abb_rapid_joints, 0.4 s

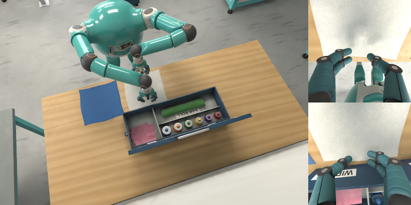R joints 141 26 -103 63 -59 78 154, 565 66 57, 0 1 -100, 6 100 1, 36, tips 0 -27 146, 12 26 146, -12 26 146. L joints 134 60 -86 129 -74 81 3, 367 78 56, 1 3 -100, -7 -100 -3, 36, tips 0 27 145, 12 -26 146, -12 -26 146. Torso joints 344. Base. Camera 1056 -19 1180, -38 10 -92, 29 96 -2
T_ROB_R: MoveAbsJ [140.7,26.0,-103.3,63.3,-58.5,77.9,153.7], vmax, fine, tool0;
T_ROB_R: g_MoveTo 35.9;
T_ROB_R: Set_thumb [0.0,-27.0,145.5];
T_ROB_R: Set_index [11.5,26.0,146.3];
T_ROB_R: Set_middle [-11.5,26.0,146.4];
T_ROB_L: MoveAbsJ [134.1,59.6,-85.6,129.3,-74.1,81.0,2.6], vmax, fine, tool0;
T_ROB_L: g_MoveTo 35.7;
T_ROB_L: Set_thumb [0.0,26.8,145.3];
T_ROB_L: Set_index [11.5,-26.2,146.2];
T_ROB_L: Set_middle [-11.5,-25.8,146.5];
Set_torso [343.8];
Set_base [0.0,0.0,0.0];

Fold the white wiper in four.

T_ROB_R: MoveAbsJ [139.0,24.7,-106.0,63.4,-58.5,74.0,153.6], vmax, fine, tool0;
T_ROB_R: g_MoveTo 36.1;
T_ROB_R: Set_thumb [0.0,-27.1,145.5];
T_ROB_R: Set_index [11.5,26.1,146.2];
T_ROB_R: Set_middle [-11.5,26.1,146.3];
T_ROB_L: MoveAbsJ [131.6,58.5,-89.0,130.3,-79.3,77.8,4.1], vmax, fine, tool0;
T_ROB_L: Set_thumb [0.0,26.7,145.0];
T_ROB_L: Set_index [11.5,-26.3,146.1];
T_ROB_L: Set_middle [-11.5,-25.9,146.4];
Set_torso [342.8];
